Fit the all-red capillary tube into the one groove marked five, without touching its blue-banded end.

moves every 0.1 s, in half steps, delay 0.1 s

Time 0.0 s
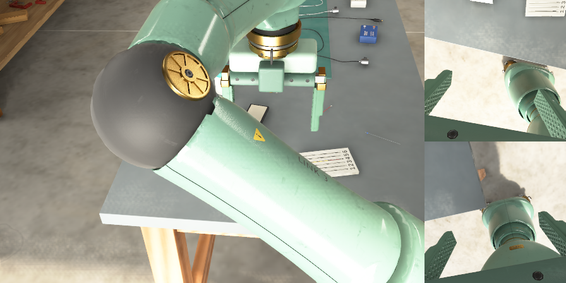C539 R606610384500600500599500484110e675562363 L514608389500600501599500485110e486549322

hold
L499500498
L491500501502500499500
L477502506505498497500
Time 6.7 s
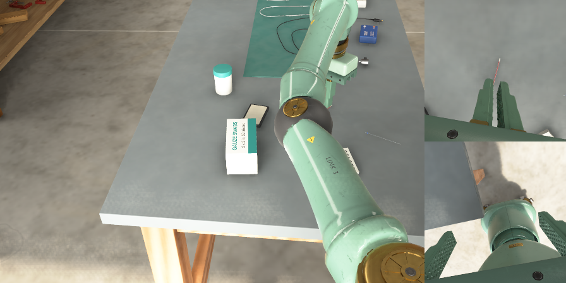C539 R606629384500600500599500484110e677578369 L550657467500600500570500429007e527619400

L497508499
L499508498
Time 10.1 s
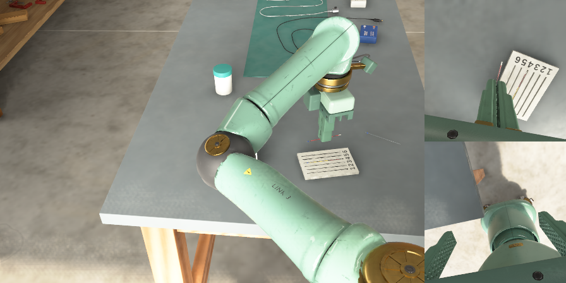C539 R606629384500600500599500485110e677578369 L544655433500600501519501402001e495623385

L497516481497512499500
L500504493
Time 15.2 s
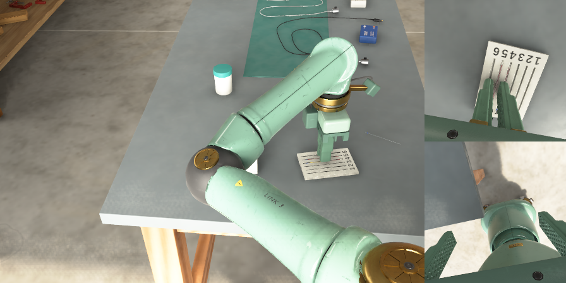C539 R606629384500600500599500485110e677578369 L543661428500600500509500400008e492626382

L499486498502502499525
L502472499
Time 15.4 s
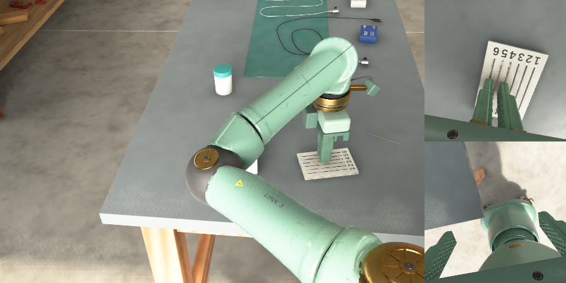C539 R606629384500600500599500485110e677578369 L543660428500600500509500400008e492626382

L500458500500500500540
L493448507498500501540
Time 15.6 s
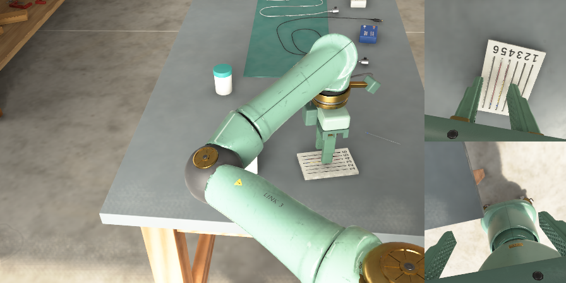C539 R606629384500600500599500485110e677578369 L543658428500600500508500400033e492624382

L487440516500500500540e508450504
L479442523500500500537e504446499
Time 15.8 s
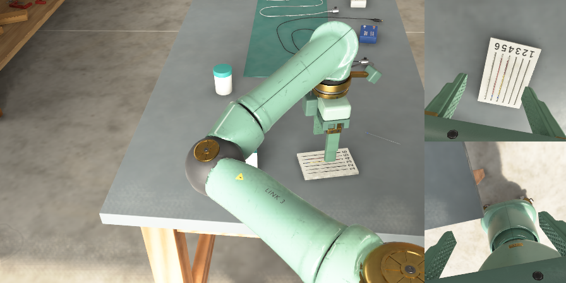C539 R606629384500600500599500485110e677578369 L543652429500600500508500400073e492621383

L474452527e508456502
L483472518
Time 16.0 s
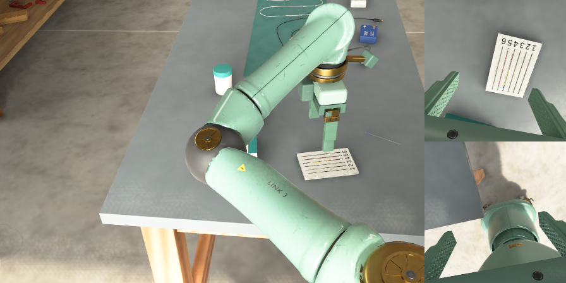C539 R606629384500600500599500485110e677578369 L540645431500600500508500400108e493614383

L494488506
hold
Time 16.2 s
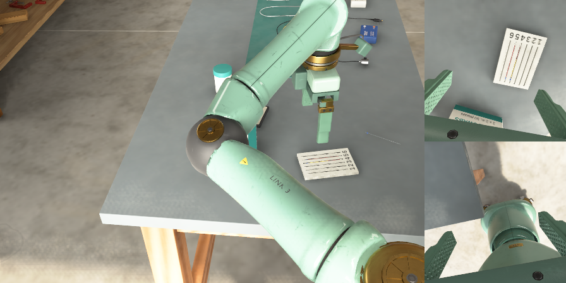C539 R606629384500600500599500485110e677577369 L538642434501600499508499400110e494612383

hold
hold
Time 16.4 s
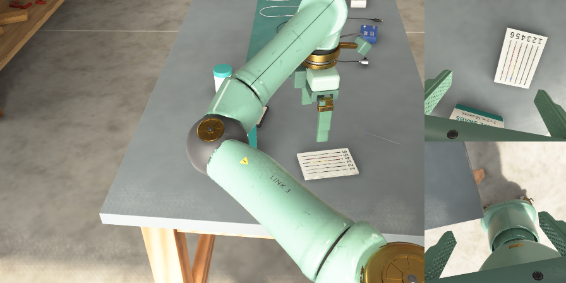C539 R606629384500600500599500485110e677578369 L538642434500600500508500400110e494611383

hold
hold
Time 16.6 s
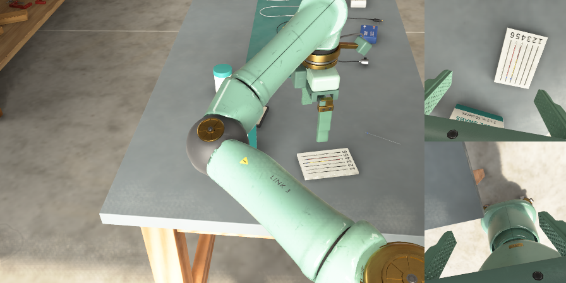C539 R606629384500600500599500485110e677578369 L538642434500600500508500400110e494611383

hold
hold
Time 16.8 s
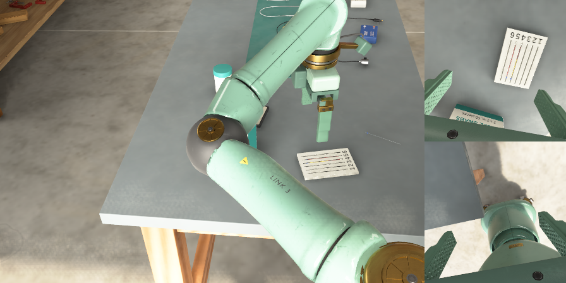C539 R606629384500600500599500485110e677578369 L538642434500600500508500400110e494611383

hold
hold
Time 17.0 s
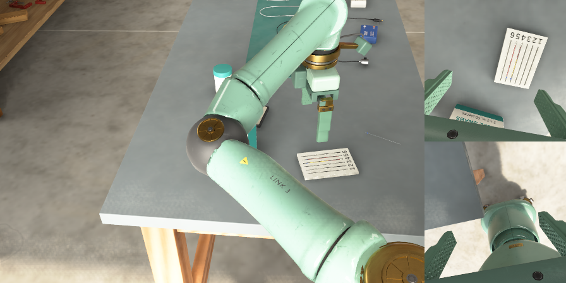C539 R606629384500600500599500485110e677578369 L538642434500600500508500400110e494611383

done
